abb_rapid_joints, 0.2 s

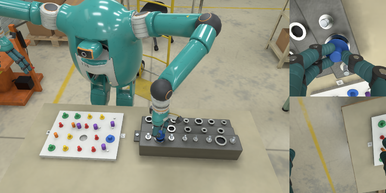R joints 95 93 -61 127 113 -95 -32, 340 -285 276, 0 0 -100, 0 100 0, 126, tips 0 -75 146, 12 74 147, -12 74 147. L joints 109 88 -112 105 -76 69 16, 430 392 130, -4 2 -100, 96 -26 -4, 7, tips 0 12 145, 12 -12 146, -12 -12 146. Torso joints 470. Base. Camera 960 456 830, -71 -17 -69, -23 97 0
T_ROB_R: MoveAbsJ [95.2,93.5,-60.8,127.4,112.7,-95.0,-31.5], vmax, fine, tool0;
T_ROB_R: g_MoveTo 126.1;
T_ROB_R: Set_thumb [0.0,-74.9,145.6];
T_ROB_R: Set_index [11.5,73.7,146.7];
T_ROB_R: Set_middle [-11.5,73.7,146.7];
T_ROB_L: MoveAbsJ [109.2,88.2,-111.6,104.5,-75.9,68.9,16.3], vmax, fine, tool0;
T_ROB_L: g_MoveTo 7.3;
T_ROB_L: Set_thumb [0.0,12.3,144.9];
T_ROB_L: Set_index [11.5,-12.0,146.3];
T_ROB_L: Set_middle [-11.5,-12.3,146.4];
Set_torso [469.6];
Set_base [0.0,0.0,0.0];

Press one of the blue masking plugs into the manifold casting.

T_ROB_R: Set_index [11.5,73.6,146.8];
T_ROB_R: Set_middle [-11.5,73.6,146.8];
T_ROB_L: MoveAbsJ [108.2,87.8,-111.8,104.5,-76.6,67.6,16.6], vmax, fine, tool0;
T_ROB_L: g_MoveTo 0.0;
T_ROB_L: Set_thumb [0.0,-2.6,137.3];
T_ROB_L: Set_index [11.5,0.7,141.4];
T_ROB_L: Set_middle [-11.5,1.1,141.0];
